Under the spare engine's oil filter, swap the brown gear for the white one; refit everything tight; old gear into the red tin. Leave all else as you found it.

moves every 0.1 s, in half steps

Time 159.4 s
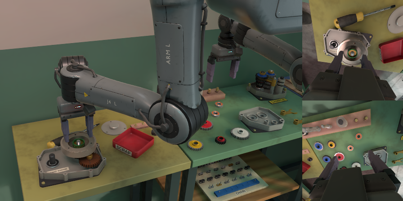C529 R569632532500600500591500541094e610586452 L450645449500600500591500541058e514585390

L501524498
L500518500500500500514
L500510500
hold
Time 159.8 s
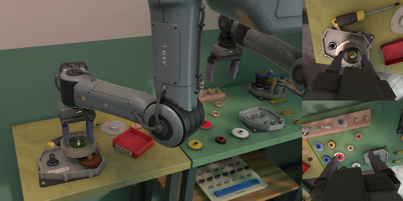C529 R569632532500600500591500541094e610586452 L450649449500600500591500541058e512585388

hold
hold
hold
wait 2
L500486500
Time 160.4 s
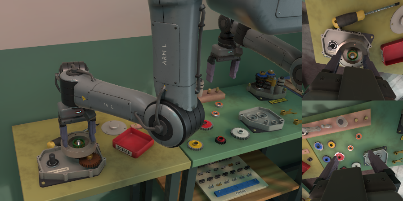C529 R569632532500600500591500541094e610586452 L450649448500600500591500541070e512585388

L500472500
L499464502
L498466503
L491474509
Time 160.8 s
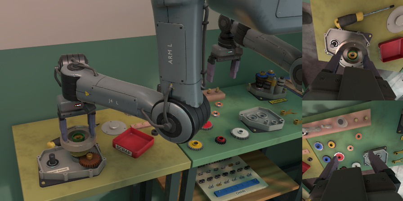C529 R569632532500600500591500541094e610586452 L450643448500600500591500541070e516585392

L481482516
L467484526
L455482537
L438482550
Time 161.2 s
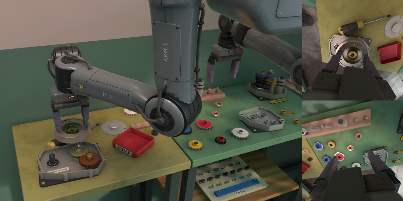C529 R569632532500600500591500541094e610586452 L444640454500600500591500541070e511586398

L427486559
L420494566
L420506566
L425522562
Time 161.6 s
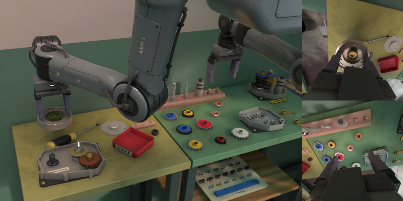C529 R569632532500600500591500541094e610586452 L427639468500600500591500541070e492584409

L433538558
L445552547
L459560535
L475560522
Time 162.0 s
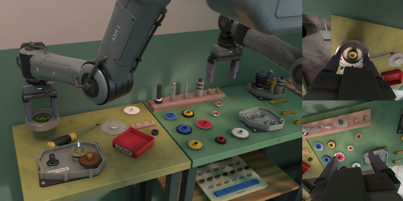C529 R569632532500600500591500541094e610586452 L415650478500600500591500541070e474579415

L486554512
L495542504
L499528502
L500520500
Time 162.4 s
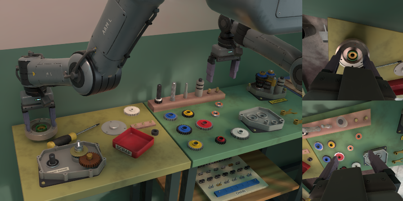C529 R569632532500600500591500541094e610586452 L413660479500600500591500541070e469576417

L500516500
L500512500
L500508500
hold
